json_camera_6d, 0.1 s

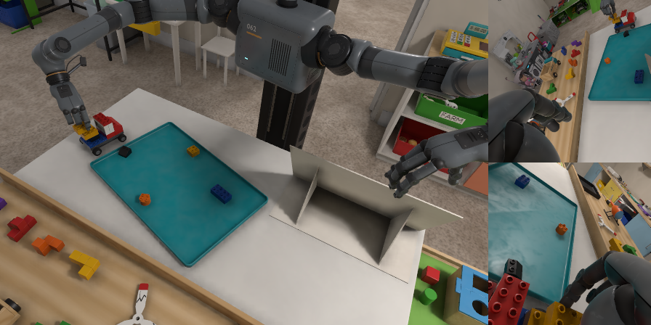R -519 -125 1077, -5 71 71, 55 61 -57, 13, tips 17 26 123, 25 67 125, 6 45 63, -14 43 57. L 334 30 623, -8 68 73, 100 3 8, 96, tips 17 13 122, 29 -106 123, 6 -107 125, -18 -107 121. Base. Camera 1607, 8 -68 -72
{"right": {"position": [-0.519, -0.125, 1.077], "rotation": [0.835, -0.357, 0.419, 0.548, 0.611, -0.571], "gripper": 0.013, "thumb": [0.017, 0.026, 0.123], "index": [0.025, 0.067, 0.125], "middle": [0.006, 0.045, 0.063], "ring": [-0.014, 0.043, 0.057]}, "left": {"position": [0.334, 0.030, 0.623], "rotation": [-0.038, -0.732, 0.681, 0.996, 0.026, 0.083], "gripper": 0.096, "thumb": [0.017, 0.013, 0.122], "index": [0.029, -0.106, 0.123], "middle": [0.006, -0.107, 0.125], "ring": [-0.018, -0.107, 0.121]}, "base": [0.000, 0.000, 0.000]}

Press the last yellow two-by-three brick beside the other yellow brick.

{"right": {"position": [-0.519, -0.121, 1.077], "rotation": [0.825, -0.369, 0.428, 0.563, 0.605, -0.563], "gripper": 0.000, "thumb": [0.022, 0.051, 0.115], "index": [0.023, 0.043, 0.116], "middle": [0.006, 0.045, 0.064], "ring": [-0.013, 0.043, 0.057]}, "left": {"position": [0.334, 0.031, 0.623], "rotation": [-0.037, -0.732, 0.680, 0.996, 0.027, 0.083], "gripper": 0.096, "thumb": [0.017, 0.013, 0.122], "index": [0.029, -0.106, 0.123], "middle": [0.006, -0.107, 0.125], "ring": [-0.018, -0.107, 0.121]}, "base": [0.000, 0.000, 0.000]}
